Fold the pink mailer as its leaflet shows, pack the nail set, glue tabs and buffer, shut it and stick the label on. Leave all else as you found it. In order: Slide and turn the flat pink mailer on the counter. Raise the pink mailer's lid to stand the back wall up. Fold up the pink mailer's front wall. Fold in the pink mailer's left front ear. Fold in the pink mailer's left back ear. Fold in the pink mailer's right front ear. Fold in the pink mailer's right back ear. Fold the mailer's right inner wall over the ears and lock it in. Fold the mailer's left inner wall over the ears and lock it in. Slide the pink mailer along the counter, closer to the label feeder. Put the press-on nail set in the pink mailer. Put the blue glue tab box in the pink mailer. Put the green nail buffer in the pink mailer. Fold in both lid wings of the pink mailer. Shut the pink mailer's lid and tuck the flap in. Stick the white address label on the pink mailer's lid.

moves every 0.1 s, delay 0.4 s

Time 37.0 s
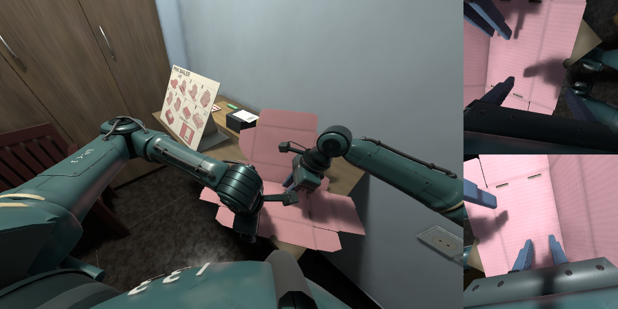C541 R545608324473596506523500597033e612563267 L517608303524594526478531407102e438556324

L501489503505500499500
L501488502506500498497
L501486503507500498500
L501482503508500498494
L501479503508500498483
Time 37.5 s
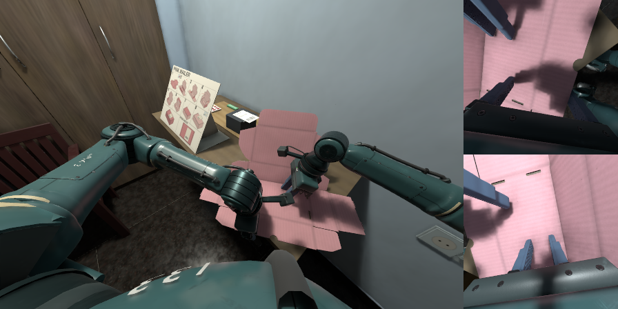C541 R545610324473596507523499597032e612564268 L518611306524593528478534408102e438557324

L502480507503500499500
L504483512496500501482
L504489514491499502500
L505493515489499502481
R501510499 L505498515487500503500
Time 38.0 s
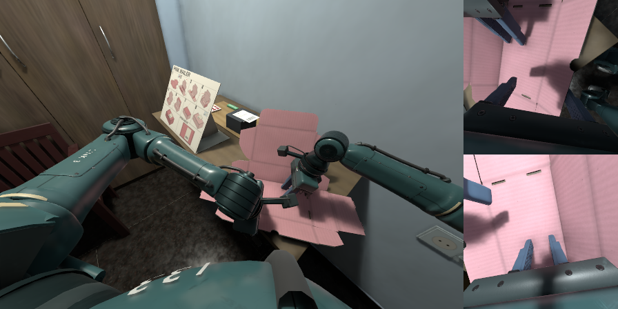C541 R545610325473596507524499597032e612564268 L518602307527588540479546414085e440552325

L505501516485500503483
L505505517484499503500
L505509519484499503495
L505512518485500503500
L505514517488500503500e505505500
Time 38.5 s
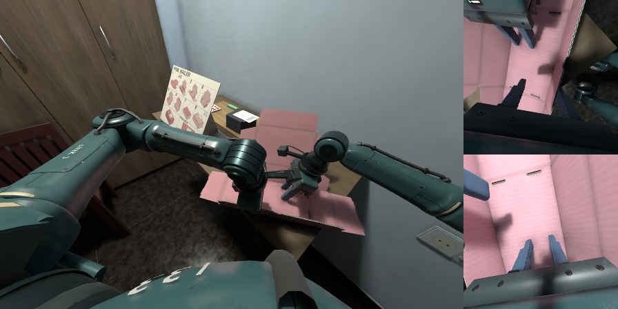C541 R545610325473596507524499597032e612564268 L520598313522595522477527407054e437550325

L503510511493500501500e503502500
L501504503
L498495493500500500500
L496487485500500500494
L494484479
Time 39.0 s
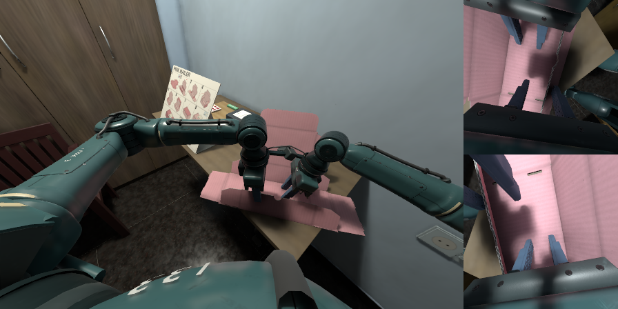C541 R545610325472596507524499597032e612564267 L522602321517599497477501403046e438553325

L492484475500499500484
L486485470500498501500
L478487466499497501484
L472496471497495502500
L467506480495493503487
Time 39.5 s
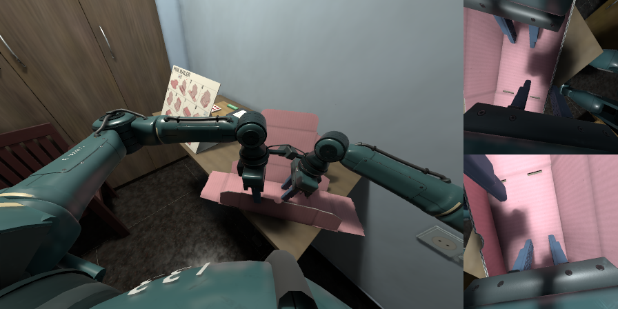C541 R545610325472596507524499597032e612564267 L520597314517598496477500403035e436550325

L464515487493491504500
L464519493493491504494
L468524501495490504500
L473527508497490503500e470508485
L483520508498493502500e480503490
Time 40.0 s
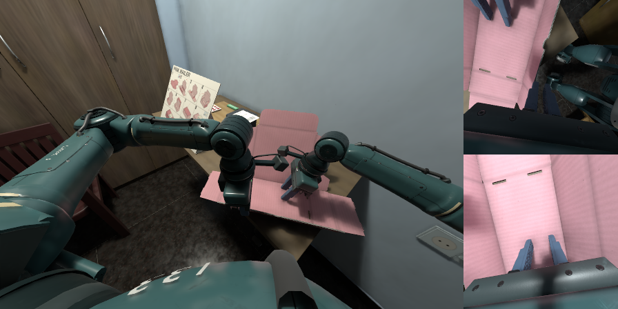C541 R545610325472596507524499597032e612564267 L506595299515599493486495401002e424551322

L492510505
L498503503
hold
hold
hold
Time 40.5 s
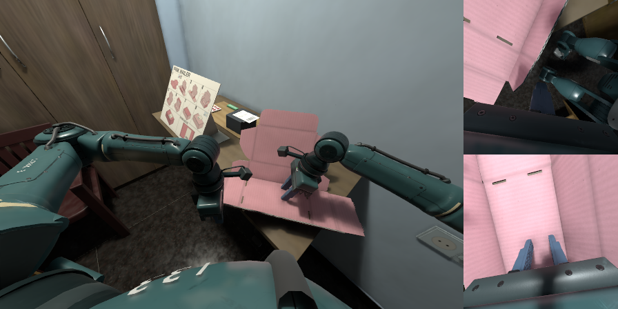C541 R545610325472596507524499597032e613564267 L492606300511599488502488401000e411554316

hold
hold
L501501501
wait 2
L500500501
hold
R500511499 L502501508
R500513499 L505502519500500499500
L507502527499500498500
L507502530499501498500
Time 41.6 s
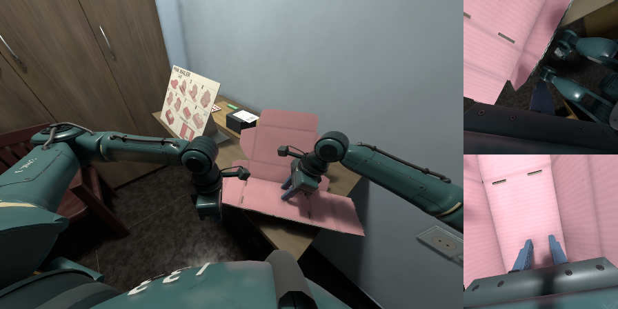C541 R545610325472596507524499597032e612564267 L491606300511599488502488401000e411554316

L509502530500501498500
L512502529502500497500
L516502527504500496500
L522502523505500496500
L527502514505500497500
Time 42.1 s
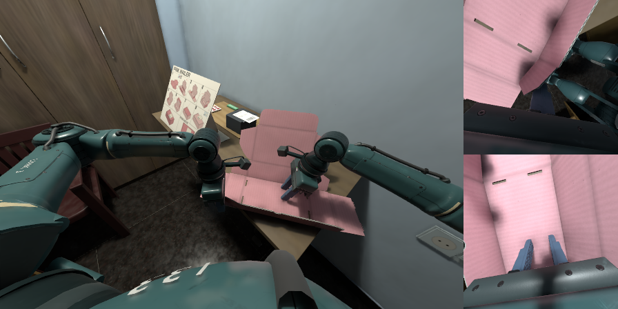C541 R545610325473596507524499597032e612564268 L494607312514598487501487401000e413555317

L529502505503500498500
L529501497
L528502491e526500508
L525502485
L520502480
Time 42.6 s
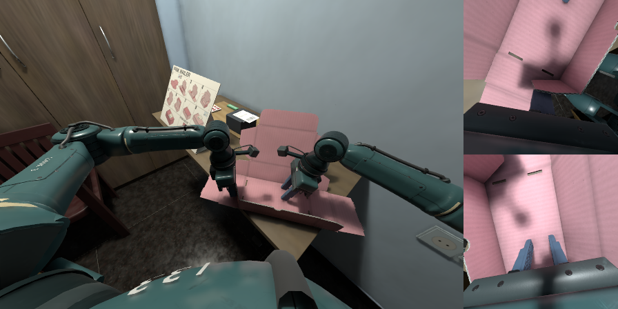C541 R545610325473596507524499597032e612564268 L505608323519598494500494400000e422556320

L513503482
L506502490
L501499506499499498500
L498497523497497495500
L493498535498495492500
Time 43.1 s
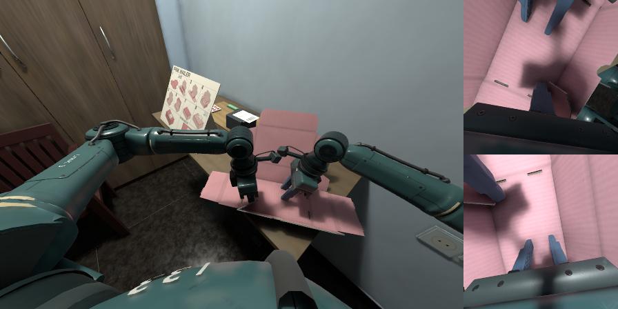C541 R545610325473596507524499597032e612564268 L518609315520598495500495400000e433557323

L487498537500494488500
L478498535501494487500
L469498532502495487500
L464498529501495488500
L461498527500496490500e459496477
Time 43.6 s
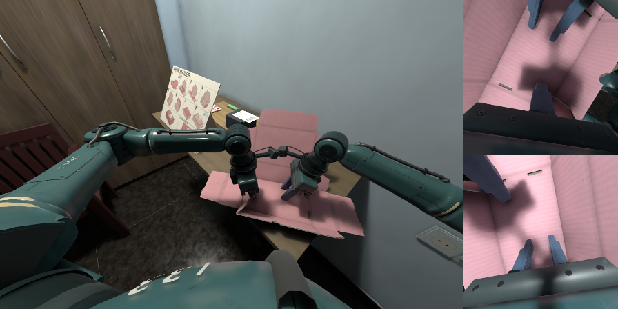C541 R545610325472596507524499597032e612564268 L517608324529596494505493400000e424559321

L469499531498497493500e475496485
L485499539495496495500e498499499
L500500544493495497500
L510501545493495499500
L518502533495496499500
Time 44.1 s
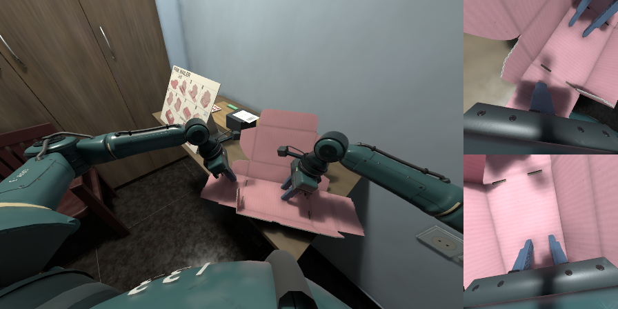C541 R545610325473596507524499597032e612564268 L499606340549587499512492401000e403558310

L525503512
L521504492501500501500
L507503479504502501500
L496503473506504501500
L492504469506505502500
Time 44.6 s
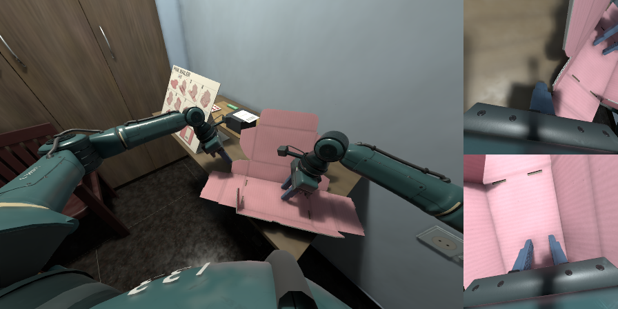C541 R545610325473596507524499597032e612564268 L501606360553584494519481404000e415560317

R500514499 L495508469507506504500e484496492
L500509472510508506500
L504510475511509509500
L507511474511510511500
L515507480511509510500
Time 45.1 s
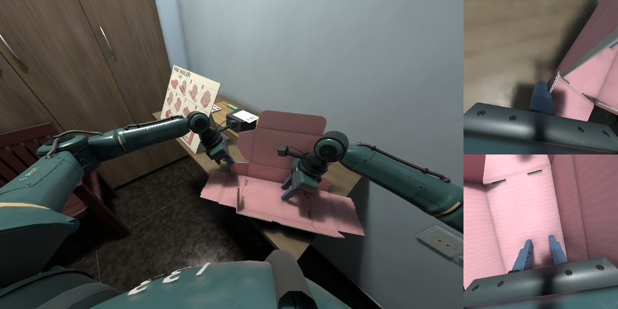C541 R545610325473596508524499597032e612564268 L503605348552586499513491401000e409559313

L523501486510507509500
L527502491507505508500
L530502496506503506500
L530503504505502505500
L529503512504501503500
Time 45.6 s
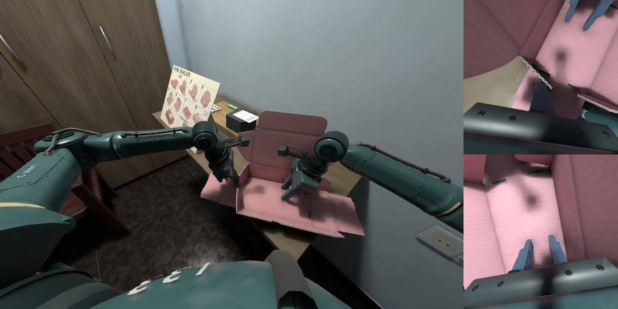C541 R545610325473596507524499597032e612564268 L508607335539592511498513401000e416558317

L521503513502499502500
L510502507
L501500495498502502510
L497499481493505505508
L497500473490508508512e509493503
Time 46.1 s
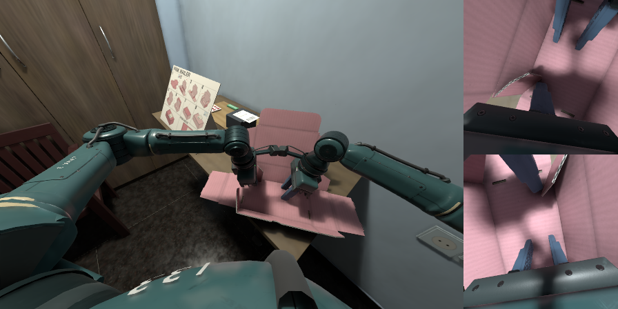C541 R545610325472596507524499597032e612564268 L523608336530593519492523403000e433558323

L497501473489508508500
L497503478490507506513
L498506483492506505500
L499509490494505503500
L500512496
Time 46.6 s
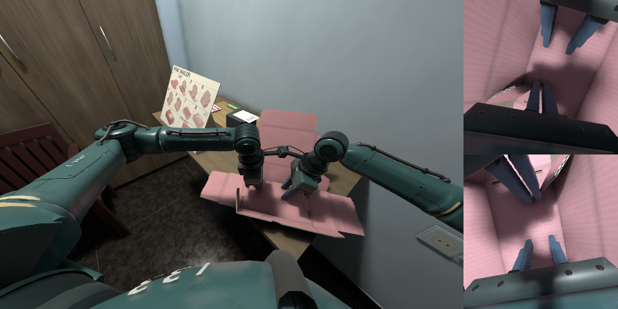C541 R545610325472596507524499597032e612564268 L524608329523597508483512402015e437556324

L499511500
hold
hold
hold
R505500491499500499492
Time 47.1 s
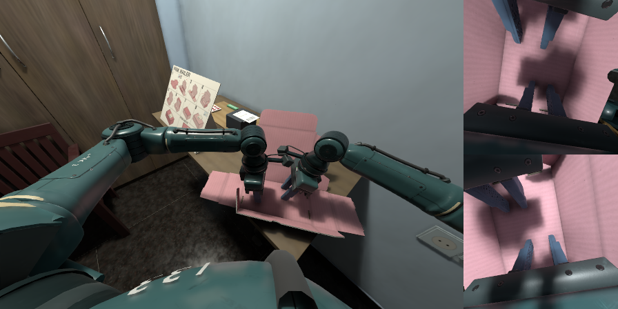C541 R545610325473596507524499597032e612564268 L523610322518598496475501403024e439557324

R511488482499501499481
R520483477500502500500
R529487476500502500487
R538495479499503499500
R545499483498503499500
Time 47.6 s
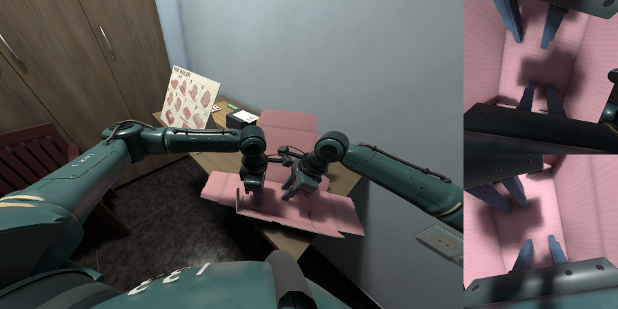C541 R546609322473596506524500597026e615563265 L523610322518598496475500403024e439557324

R549501485498503499500e521489463
R548502484498504499493e518489463
R539502477497505498500e515490464
R527503468495505498500
R510503459493506497500
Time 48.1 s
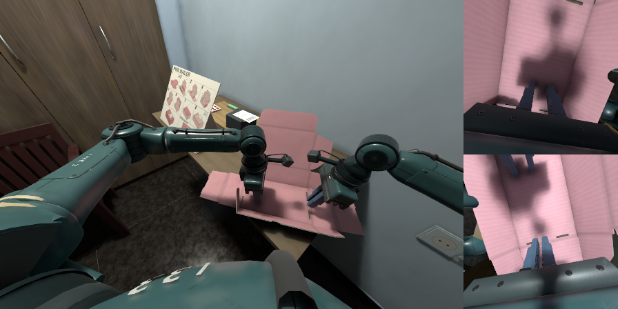C541 R565604310475596507529501596007e627559247 L523610322517598496475500403024e439557324

R494503454492507497500
R484503457493507497500
R479503465494506497500
R476502478495505497500
R476502490497504497500
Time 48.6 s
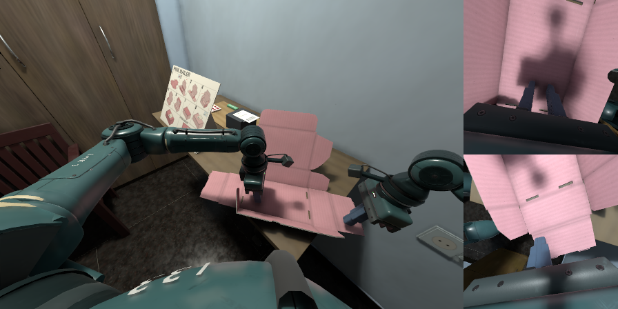C541 R579605293479598502539507592000e633554229 L523610322517598496475500403024e438557324

R483502497
R492501499499501500500
R498501500499501500500
hold
hold
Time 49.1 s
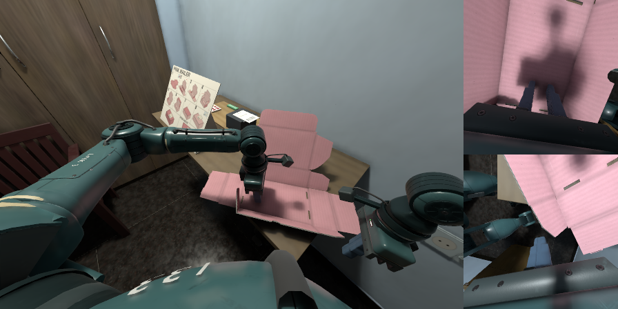C541 R568606279484599496548511587000e632556233 L523610322517598496475500403024e439557324

hold
hold
hold
R500501502
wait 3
R503501514500500501500
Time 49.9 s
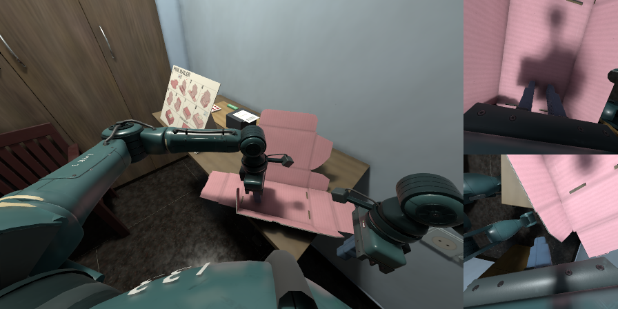C541 R567606279485599496549512586000e632557234 L523610322517598496475501403024e439557324

R506502527
R507502532500500502500
R506503534e496500516
R504505535502500502500
R502509535502500501500
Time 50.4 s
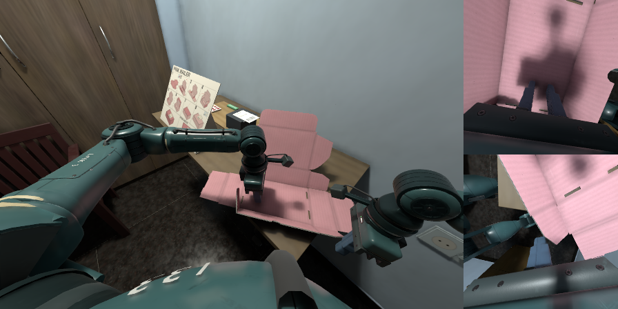C541 R568606284484599495549512587000e631557236 L523610322517598496475501403024e439557324

R495510532504500501500
R488509529506500501500
R479509522505500501500
R474503516
R470502508 L500511499
